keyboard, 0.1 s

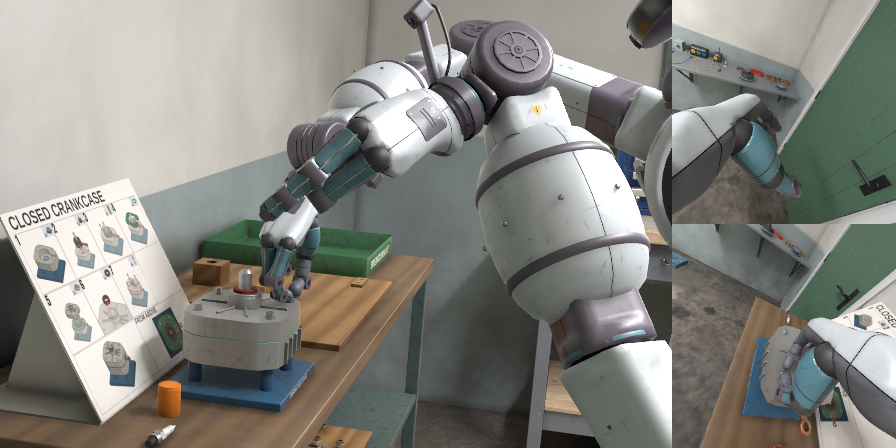R -48 396 1576, 1 100 1, -48 1 -88, 0, tips 25 42 132, 27 72 136, 9 54 80. L -33 148 997, -78 61 14, 14 -4 99, 68, tips 21 2 153, 21 -118 155, 9 -54 93. Base. Camera 1380, 1 17 99, 100 -7 0

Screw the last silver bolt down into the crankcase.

R> s1 q6 z11 middle 0 1 1 L> x1
